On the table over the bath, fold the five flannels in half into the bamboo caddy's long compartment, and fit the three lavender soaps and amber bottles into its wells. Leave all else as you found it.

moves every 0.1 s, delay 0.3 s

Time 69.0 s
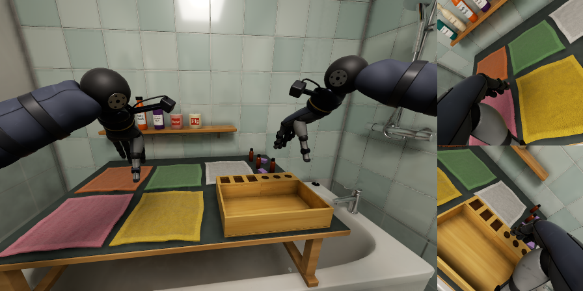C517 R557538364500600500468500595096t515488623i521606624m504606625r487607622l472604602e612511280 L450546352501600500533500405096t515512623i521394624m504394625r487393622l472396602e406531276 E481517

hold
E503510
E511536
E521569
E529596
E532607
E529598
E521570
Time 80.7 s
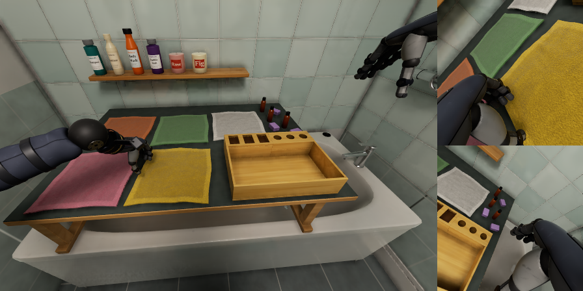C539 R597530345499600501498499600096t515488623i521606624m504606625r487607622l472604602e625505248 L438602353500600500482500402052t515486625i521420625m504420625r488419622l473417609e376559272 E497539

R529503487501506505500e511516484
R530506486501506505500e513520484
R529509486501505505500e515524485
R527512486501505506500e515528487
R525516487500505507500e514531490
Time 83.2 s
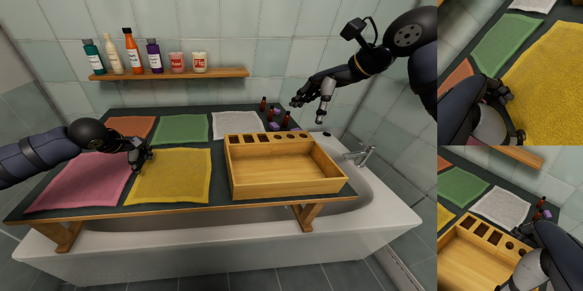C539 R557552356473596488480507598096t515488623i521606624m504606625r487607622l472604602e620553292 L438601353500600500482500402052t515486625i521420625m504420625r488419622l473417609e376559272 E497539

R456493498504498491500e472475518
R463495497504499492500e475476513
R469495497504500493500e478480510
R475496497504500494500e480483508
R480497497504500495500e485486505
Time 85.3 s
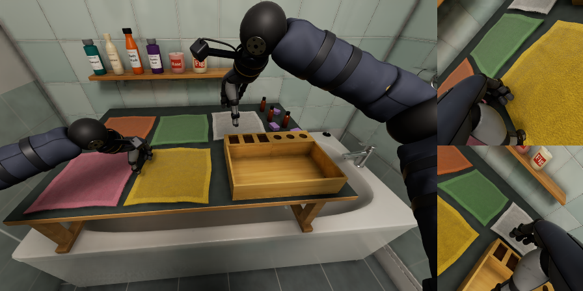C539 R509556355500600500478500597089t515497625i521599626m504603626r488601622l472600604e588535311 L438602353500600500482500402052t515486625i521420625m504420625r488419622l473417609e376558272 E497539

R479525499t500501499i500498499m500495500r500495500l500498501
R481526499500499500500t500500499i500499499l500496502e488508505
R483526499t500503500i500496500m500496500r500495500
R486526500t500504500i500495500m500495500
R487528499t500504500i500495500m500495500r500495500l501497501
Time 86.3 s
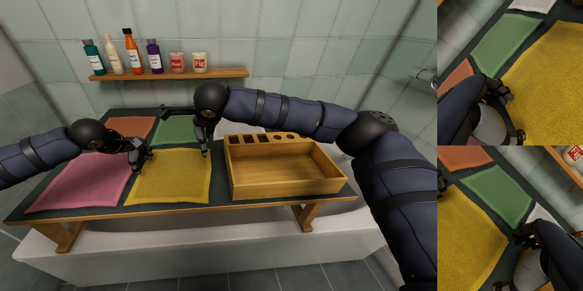C539 R489586355500600500477500597068t515506625i521588625m504589626r488587622l472591608e575548317 L438602353500600500482500402052t515486625i521420625m504420625r488419622l473417609e376558272 E497539

R495525500t500504500i500495500m500495500r500497500l500497500e497511501
R497519500t500504500m500496500e498507501
R499514500t500505500i500497500e499506500
R500507500t500502500i500499500
R500502500
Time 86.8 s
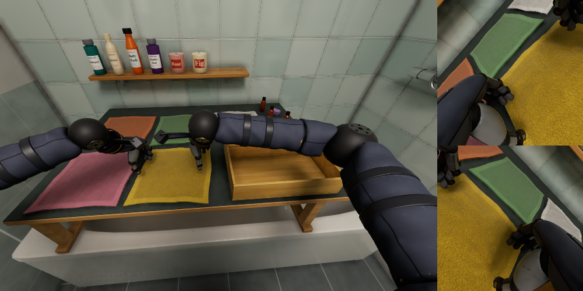C539 R485600354500600500476501597054t515512625i521581625m504581626r488581622l473583609e572555318 L438602353500600500482500402052t515486625i521420625m504420625r488419622l473417609e376558272 E497539

Ri500501500
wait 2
R500501500 L500501500
R500502500 L500503500
R500504501 L500505501
R500505501 L500505501
R500507501 L500506501
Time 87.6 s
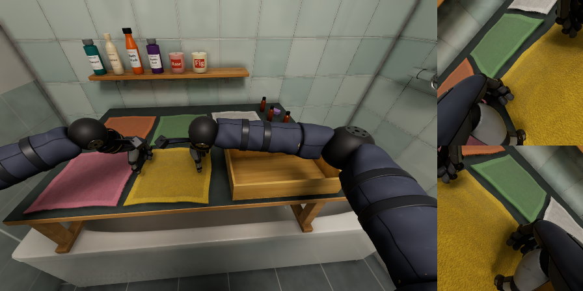C539 R485602354500600500476500597052t515514625i521580625m504580626r488581622l473583609e572556318 L438602353500600500482500402052t515486625i521420625m504420625r488419622l473417609e376559272 E497539

R500507501 L499508501
R500507501 L499508501
R499506501501500500500 L499506501
R499504501 L500504501
R500502501 L500503501
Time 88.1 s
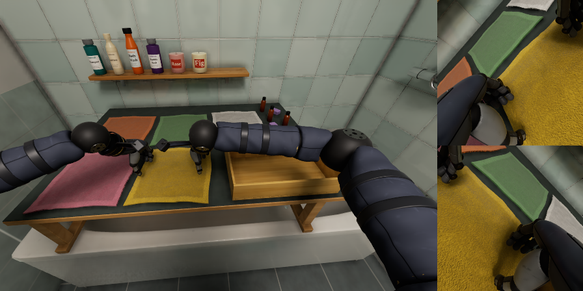C539 R485605355500600500476500597052t515514625i521580625m504580626r488581622l473583609e572558318 L438606354500600500482500402052t515486625i521420625m504420625r488419622l473417609e376560272 E497539

hold
hold
R500500499
hold
hold
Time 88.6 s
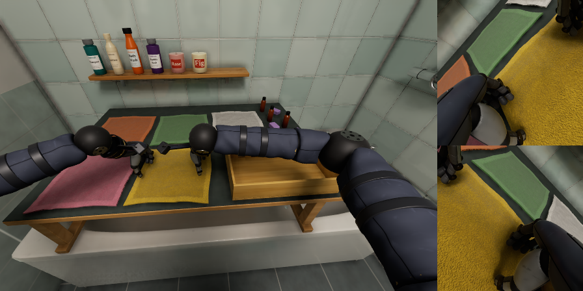C539 R485607356500600500476500597052t515514625i521580625m504580626r488581622l473583609e572559318 L437607354500600500482500402052t515486625i521420625m504420625r488419622l473417609e376560272 E497539

hold
R500501500 L501501499
R500502500
R500503500 L500502500
R500503500 L500503500
R500503500 L500503500
R500503500 L500502500
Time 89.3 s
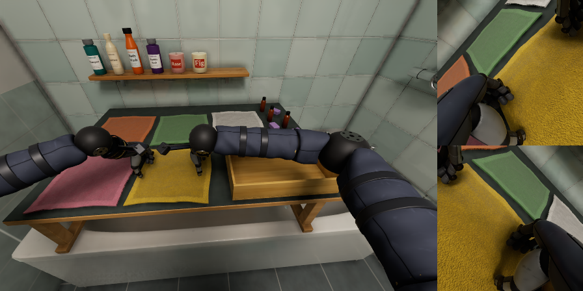C539 R485608355500600500476500597052t515514625i521580625m504580626r488581622l473583609e571559318 L438608354500600500482500402052t515486625i521420625m504420625r488419622l473417609e376561272 E497539

R500503500 L500502500
R500503500 L500502500
R500503500 L500502500
R500503500 L500502500
R500502499 L500502500
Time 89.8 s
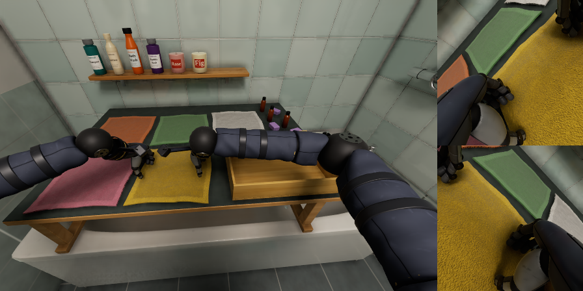C539 R485610356500600500476500597052t515514625i521580625m504580626r488581622l473583609e571560318 L438609354500600500482500402052t515486625i521420625m504420625r488419622l473417609e376561272 E497539

R501502499 L500502500
R501502500 L500502500
R500502500t499499500
hold
hold
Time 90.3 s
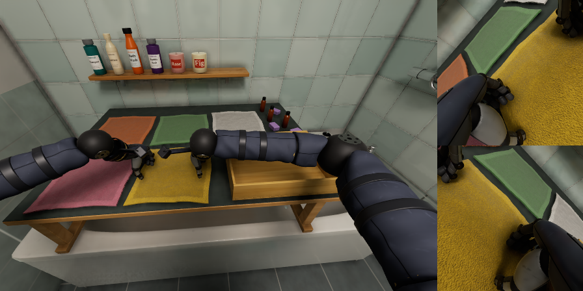C539 R485611356500600501476499597052t516514625i521581625m504581626r488581622l473583609e572561318 L437610354500600500482500402052t515486625i521420625m504420625r488419622l473417609e376562272 E497539

Rt499498500 L500502500501500500500
R501503500501500500500 Lm499499500
L500502499501500500500
R501503500501500501500 L500503499502500500500
L500504500
R500504500501500500500i501500500
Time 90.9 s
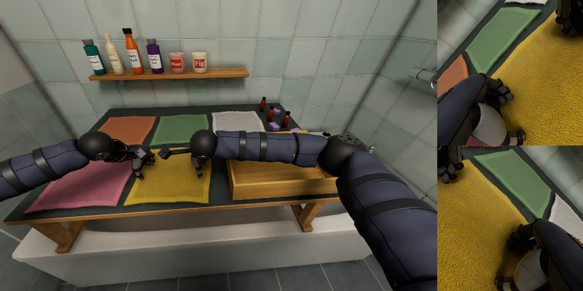C539 R485611356500600502476498597052t515514624i521580625m504581625r488581622l473583609e572561318 L438610354500600501482501402052t515487624i521420625m504420625r488419622l473417609e376562272 E497539

R500504500m499499499
Rt499498500i500499500 Lt501501500
Ri499500500 Li501500501m501500501
hold
Rt500497500m501501501 L500503500m501500500
R501505501 L500503500
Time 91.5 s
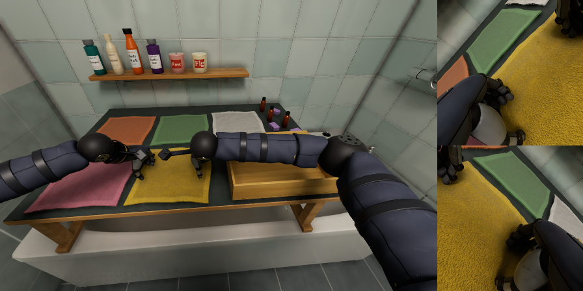C539 R485611356499600503476497597052t514514624i521580625m504580625r488581622l473583609e572561318 L438611354500600503482503402052t515487624i521420626m504420625r488419622l473417609e376562272 E497539

hold
R501504500 Lt501501500
Rt500502500i500498500m500499500r500493500l500494500 Lt501497500i500502499m500501500r500507500l500506500
Rt501507500i500496500m500498500 Lt501492500i500505499m500502500
Rt501512499i500494499m500496499 L500504500t501488499i499507499m500503499l500505500
Rt501512499i500495499l500498500 Lr500502500
Rt501515498i500494499m500495499r500498500l500498500 Lt502485498i500506499m500505499r500502500l500502500
Rt501512499m500496500r500497500l500497500 L499503502r500503500l500503500
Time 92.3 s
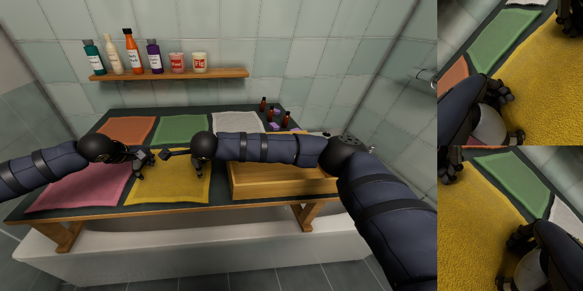C538 R485611356499600503476497597047t515516624i521577625m504579625r488575622l473577609e572561318 L438611354500600503482503402048t514485624i521424625m504421625r488425622l473423609e376562272 E497539

R501505503t501513498i500495500m500496500r500497500l500497500 Lt502486498i500505499m500505500r500503500l500503500
Rt501509499m500496500r500496500l500496500 Lt501490499i500504500m500504500r500504500l500504500
R501504503t501510499i500497500 L500503502t501492499i500504500m500504500r500504500l500504500
Rt501508499m500497500r500497500l500497500 L500504502t500496499r500504500l500504500
Rt501506499r500497500l500497500 Lt500499500m500503500r500503500l500503500
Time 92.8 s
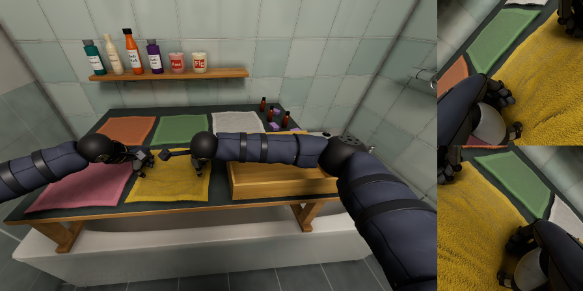C538 R485611355499600503476497597035t515522624i520570625m504574625r488571622l473574609e572561318 L438611354500600503482503402030t516473623i521430624m504426624r488429622l472427609e376562272 E497539

Rt500504499l500497500 L499504501t500501500i500501500l500502500
hold
Rt500504500i500501500 Lt500502501i500499501m500500501r500498500l500498500
Rt501508499i500499500m500498500 Li500498501m500499501r499500500l501500500
Rt501514497i500496499m500497499 L499505501t500497500i500501500m500501500l500501500
Rt501515496i500494499m500496499r500499500l500499500 Lt500492498i500504499m500503499r500502500l500502500
Rt501512498i500496500r500498500 L499505501t500494499i500503499
R500504502t501509498i500495500m500497500l500498500 Lt500490498i500505499
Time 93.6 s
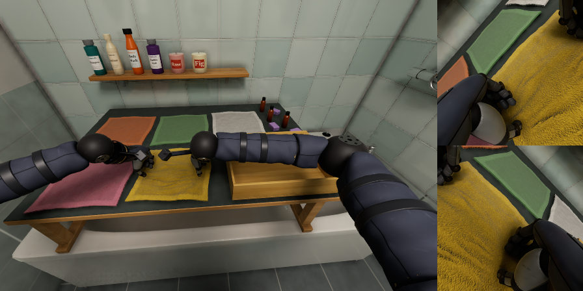C538 R485611356499600503476497597028t515526624i520567624m504569625r488567622l472568609e572562318 L438611354500600503482503402026t516472623i521432625m504429625r487433622l473431609e375562272 E497539

Rm500497500r500498500l500498500 Lt501487497i500506499m500503500r500501500
Rt500503500m500497500r500497500l500497500 L499504501l500501500
R501505500t499498501i500498500r500497500l500497500 Lt501492498m500504499r500502500l500502500
Rt499496501i501500500r500497500l500497500 Lt500499500m500503500r500502500l500503500
Rt499495502m500499501 Lt499503501i500500501m500502500r500502500
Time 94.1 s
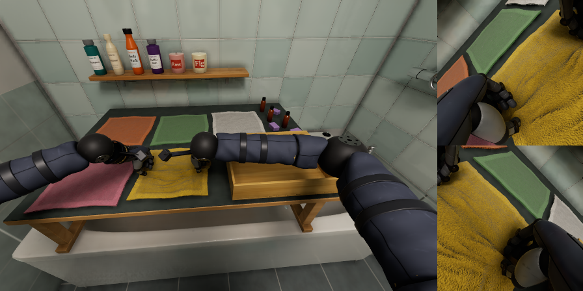C539 R485611356499600504476496597011t516538621i521563624m504566624r488564622l472565609e572562318 L438611354500600503482503402013t516462621i521437624m504432624r488435622l472433609e376562272 E497539

Rt499495502i500501500 L499504499t499505502i500499501r500502500
Rt499494502 Lt499506502l500501500
Ri500501501r500499500l500499500 L499505499m500501500r500502500l500501500
R501505500 Lt499505502r500501500l500501500
Lt499506502i500498501
Rt499494502i500502501r500502500l500503500 Lt499506502r500498500l500498500
Rt499496501i500501500r500499500l500499500 Lt499505502m500499501r500499500l500499500
Rt500501500i500498499m500499499l500499500 Lt499500500i500501500m500501500l500501500
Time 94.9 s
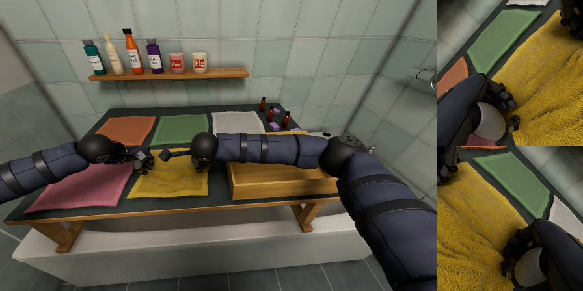C539 R485611356499600504476496597014t516535623i521562625m504565625r488561622l472562609e572562318 L438611354500600504482504402014t516464623i521438625m504432625r488439622l472436609e375563272 E497539

Lt500496499i500503499m500502500r500501500
Ri500498500m500498500 L499504500t500496499
Rt500506499i500495499m500497500 Lt500491497i500506498m500504499r500501500
Rt501513496i500491498m500495499 L499505500t501489496i500507498m500505499
Rt502522491i499487495m500492497 Lt502483493i500510497m500507498r500501500
Rt502519492i499488496r500498500l500499500 Lt502482492i499510497m500507498
R501504499t502520490i499486495m500491497l500498500 L499504499t502480491i499511496m500508498l500501500
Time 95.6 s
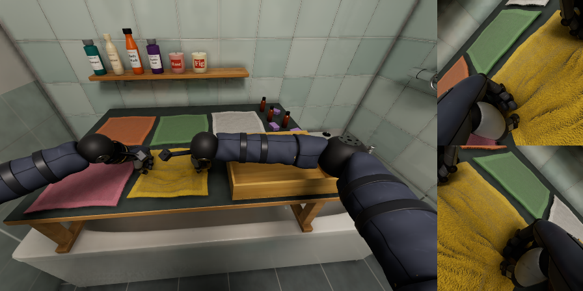C539 R485611356499600504476496597009t516538622i521561625m504565625r488560622l472561609e572562318 L438611354500600504482504402008t516459622i521441624m504433625r488439621l472437609e376563272 E497539

Rt502521490 Lt502479490i499512496m500509498r500501500
R501505500i500485495 Li500513495l500501500
Rt502521490m500492498r500498500l500499500 Lt503478489i500514495m500509497r500502500l500502500
Rm500491497l500499500 L499505500
Rt502522489i499485494r500498500l500498500 Lm500509497
Rt502523489i499484494m500491497 Li498515495r500501500
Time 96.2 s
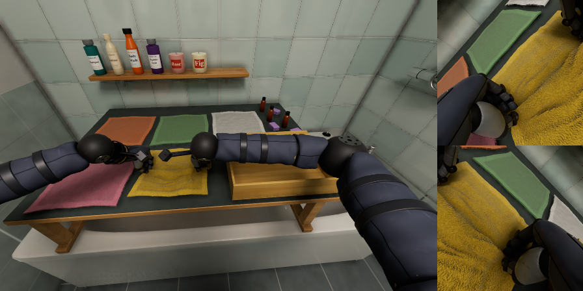C538 R485611356499600504476496597004t516542622i521559625m504562625r488557622l472559609e572562318 L438611354500600504482504402004t517457622i522441624m504435624r488441622l472440609e375563272 E497539

hold
Rm501490497r500498499 Ll500501500
R500505500l500499500 Lt503477488m501509497r500501500
Rt502524488 Li500515494
Ri499484494m500490496
hold
Rr500498500l500499500
Ri499483493 L499505499
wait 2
R501504500 L499504499
R501503500 L498502499
R501501500m501490496 L498500499
R501498500499501499500t503525488 L498498499t502476488
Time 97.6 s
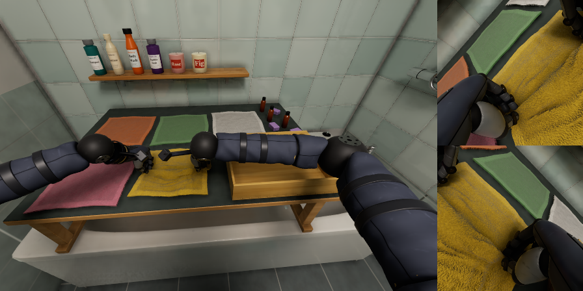C539 R485611356499600504476496597003t516542622i520558625m503561625r488554622l472556609e572562318 L438611354500600504482504402003t517457622i521441625m504436625r488443621l472441609e376563272 E497539

R501494500 L499494500r500501500l500501500
R501492500m501491496 L499491500i498516494
R501490500499500500500i500482493r500499500l500499500 L499489500m500506498
R501488500 L499489500499500500500
R501487500t503525488 L500488500t503476488i500517493r500501500l501501500
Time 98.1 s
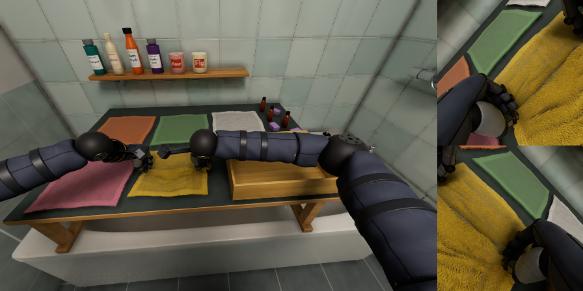C539 R485609355500600503476497597002t516542622i520558625m504559625r488554622l472556609e572560318 L437608354500600503482503402001t516457622i521441625m505440624r488444621l472442609e376562271 E497539

R501488500r500499500 L500488500
R501488500t502525487m500491496 L500487499l500501500
R500486500500500499500t502525487m500490496 L500486499m500506498
R500485500l500499500 L500485500i498518493
R500484500499500500500i499481492 L500484500
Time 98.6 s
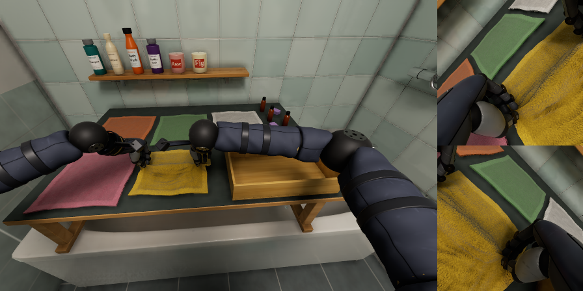C539 R485602355500600502476498597001t517543622i521558626m505559625r488553622l472555609e572557318 L437602354500600502482502402001t517456622i522441625m504441624r488445621l473443609e376559272 E497539

R501483500r500499500e500488500 L500483500499499500500t502475487e500498501
R501482500 L500481500r500501500e501490503
R501481500t501526487 L500481499
R501479499 L501480499l500501500
R501478500499500500500 L501479500499500500500
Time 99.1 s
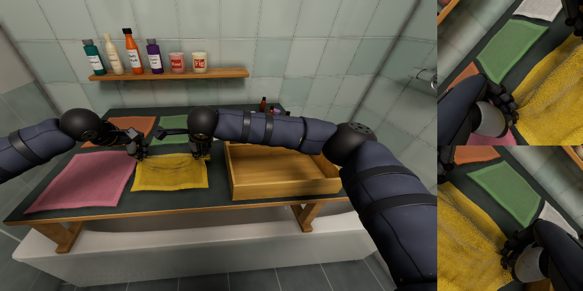C539 R485593355500600501476499597000t518543622i524557625m505558625r488552622l472554609e572552318 L437593354501600501483501401000t516457622i521441625m504441624r488445621l472443609e376556273 E497539

R501479500m500490496 L501479500
R501480500 L501479499
R501480500500499500500l500499500e499487499 L501480499
R501480499r500499500e501485498 L502480499500499501500
R503480499e501487498 L502481499499499501500
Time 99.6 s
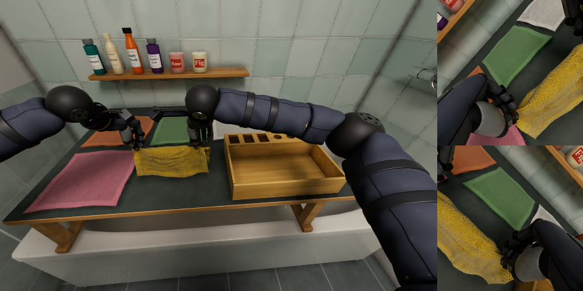C539 R486581355500600500476500597000t518543623i525558626m504558625r488552622l472554609e571546318 L438581353501600500483500401000t516457622i521441625m504441624r488446621l472444609e377552274 E497539

R505481500e501493499 L504481499
R506481501499499500500e504491498 L507481499
R509483500e505492498 L509482499500499500500
R511482500500499500500e509493497 L511482498
R513482500500499500500 L513482498500499500500
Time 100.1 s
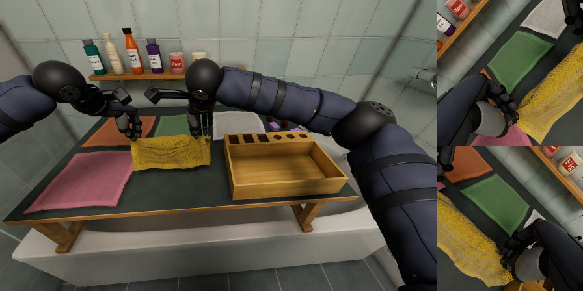C539 R488571355500600500475500597000t518543623i525558626m504557625r488551622l472553609e572540317 L440571353500600500484500401000t516457622i521441625m504441624r488446621l472444609e379548277 E497539

R515482500500499500500 L514482498499498500500
R514484500499499500500 L514484499
R512487500 L512487499
R509490500500499500500 L509490499500499500500
R506492500 L506493499
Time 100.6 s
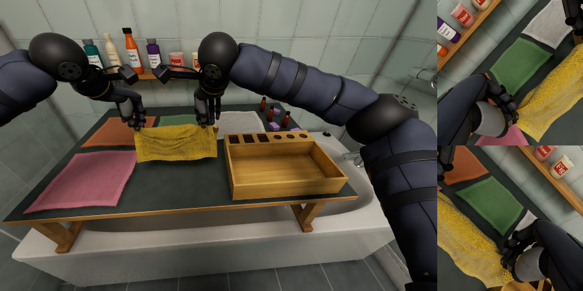C539 R494561355500600499473501596000t518543623i525558626m504557625r488551622l472553609e577537315 L447561352500600499486499401000t516457622i521441625m504441624r488446621l472444609e384543282 E497539

R503496500 L503496499
hold
hold
hold
hold
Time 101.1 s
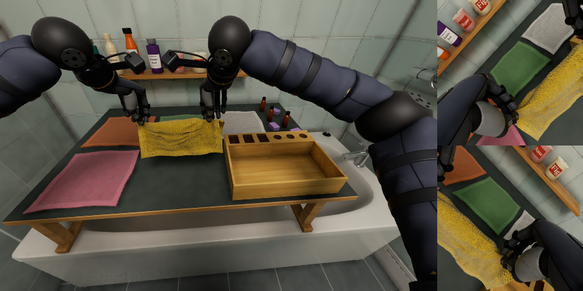C539 R497558355500600499472501596000t518543623i525558626m504557625r488551622l472553609e579535314 L450558351500600499487499401000t516457622i521441625m504441624r488446621l472444609e386541284 E497539

hold
hold
hold
hold
hold
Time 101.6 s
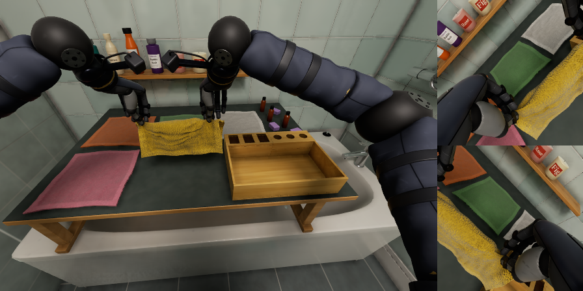C539 R497558355500600499472501596000t518543623i525558626m504557625r488551622l472553609e579535314 L450558352500600499487499401000t516457622i521441625m504441624r488446621l472444609e386541284 E497539

hold
hold
hold
hold
hold
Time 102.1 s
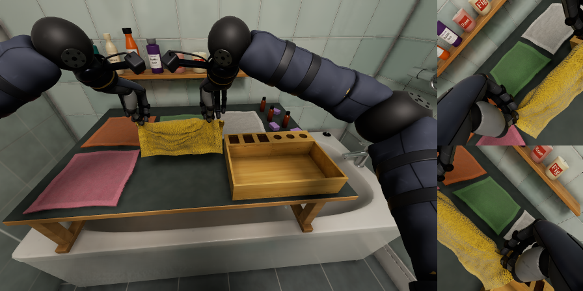C539 R497558355500600499472501596000t518543623i525558626m504557625r488551622l472553609e579536314 L450558352500600499487499401000t516457622i521441625m504441624r488446621l472444609e386541284 E497539

hold
hold
hold
hold
hold
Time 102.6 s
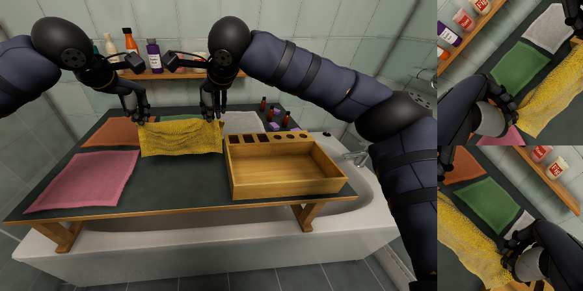C539 R497558355500600499472501596000t518543623i525558626m504557625r488551622l472553609e579535314 L450558352500600499487499401000t516457622i521441625m504441624r488446621l472444609e386541284 E497539

hold
hold
hold
hold
hold
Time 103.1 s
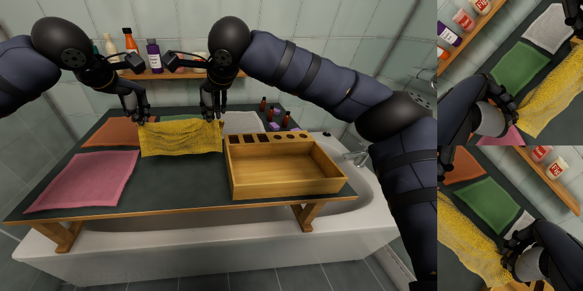C539 R497558355500600499472501596000t518543623i525558626m504557625r488551622l472553609e579535314 L450558352500600499487499401000t516457622i521441625m504441624r488446621l472444609e386541284 E497539

R505499499 L504499499
R510499498 L509499498
R516499497 L516498497
R520498496 L520498496
R524497495 L524498495
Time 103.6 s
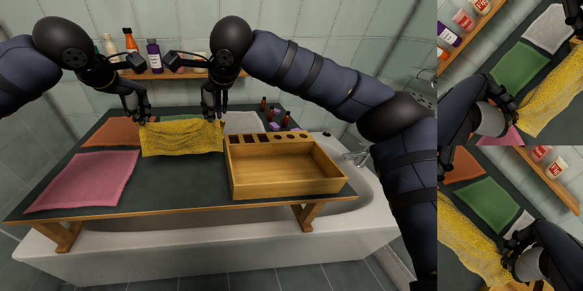C539 R499558355500600499472501596000t518543623i525558626m504557625r488551622l472553609e581536314 L452558351500600499487499401000t516457622i521441625m504441624r488446621l472444609e387540285 E497539

R527497494 L526498494
R528498494 L528497494501500500500e514491511
R528498494 L528497494
R527497494500499499500 L528498494
R527498495e524500487 L527499495
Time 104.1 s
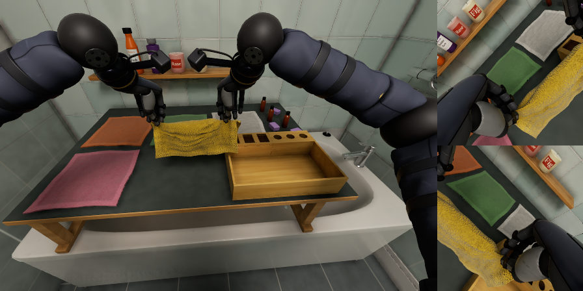C539 R512557352500600499472501596000t518543623i525558626m504557625r488551622l472553609e593538310 L465557349500600500487500401000t516457622i521441625m504441624r488446621l472444609e393537291 E497539

R527499495 L526499495
R527498494 L527499495
R527498495 L527499495
R526499495 L526499495
R526499496 L526499495
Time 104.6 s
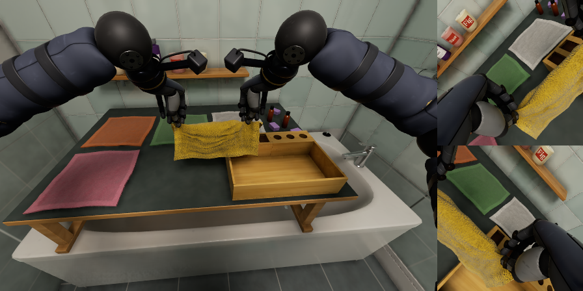C539 R527556349501600499471501596000t518544623i525558626m504557625r488551622l472553609e605539303 L480556346500600500487500401000t516457622i521441625m504441624r488446621l472444609e403534298 E497539

R526499496 L526499496e521491508
R527500496 L527499496
R528500495 L528500496
R530500496 L529500496
R530500496 L530500496
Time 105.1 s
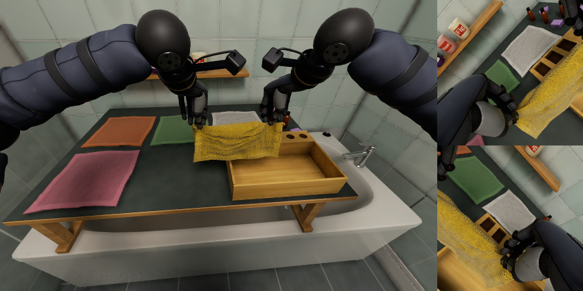C539 R542556347501600499471501596000t518544623i525558626m504557625r488551622l472553609e616542295 L495556343500600500487500401000t516457622i521441625m504441624r488446621l472444609e415530303 E497539

R531500496 L531500496
R532500496 L531500496
R531500496 L530500496
R530500496 L530501496
R528500497e514502478 L528501496e525494501
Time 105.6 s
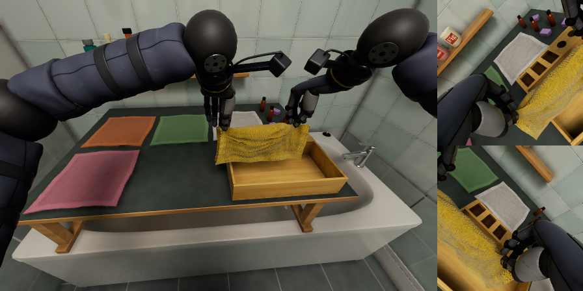C539 R559556345501600499471501596000t518544623i525558626m504557625r488551622l472553609e626545284 L511556341500600500487500401000t516457622i521441625m504441624r488446621l472444609e430528307 E497539

R525501497 L525501496
R522500497 L522501497
R519501497 L519501497
R516501498 L515501497
R512501497 L512502497
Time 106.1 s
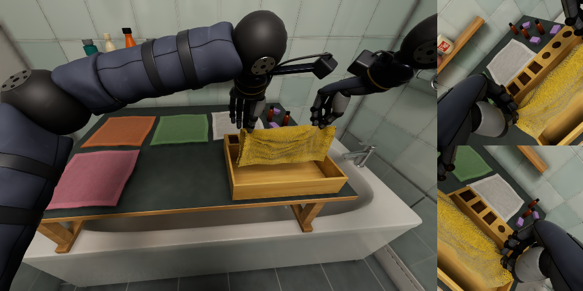C539 R574556343501600499471501596000t518544623i525558626m504557625r488551622l472553609e633547274 L526556339500600500487500401000t516457622i521441625m504441624r488446621l472444609e444525308 E497539

R508503497 L508504498501500500500
R506506498 L506506498
R505509499 L505508499
R505510499 L504510499
R504511498 L503511498
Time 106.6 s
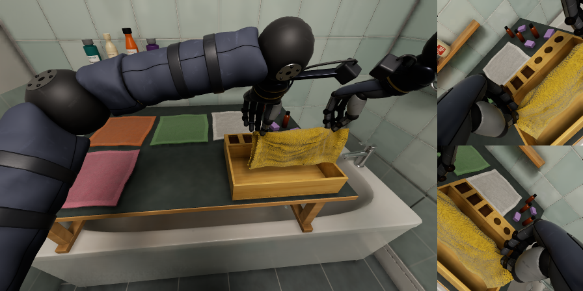C539 R580557342501600499471501596000t518544623i525558626m504557625r488551622l472553609e635548269 L532558338500600500487500401000t516457622i521441625m504441624r488446621l472444609e449526308 E497539

R502512498 L502512497
R501511498 L501511498
R501510498 L500510498
R500510497 L500510497
R500510497 L500510497
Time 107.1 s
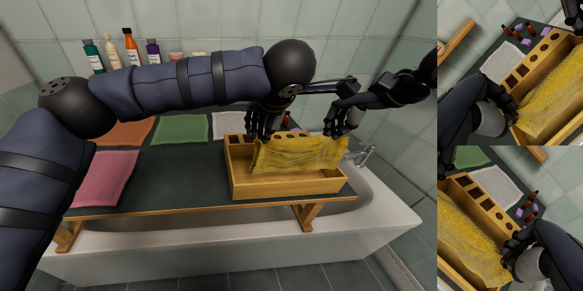C539 R582564341501600499471501596000t518544623i525558626m504557625r488551622l472553609e637551265 L534564337500600500487500401000t516457622i521441625m504441624r488446621l472444609e451529309 E497539

R500509498 L500509498
R500508498 L500508499
R500506498 L500506499
R500504499 L500504498
hold
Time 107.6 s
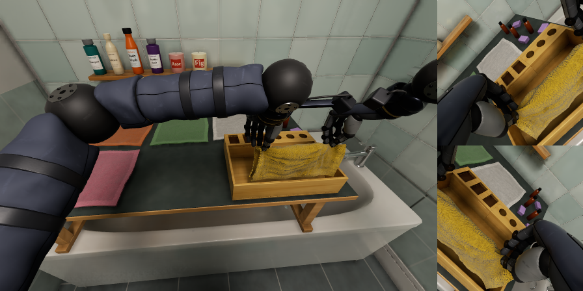C539 R582569340501600499471501596000t518544623i525558626m504557625r488551622l472553609e638552261 L534569336500600500487500401000t516457622i521441625m504441624r488446621l472444609e451532310 E497539

hold
L499500500
hold
hold
L500500500
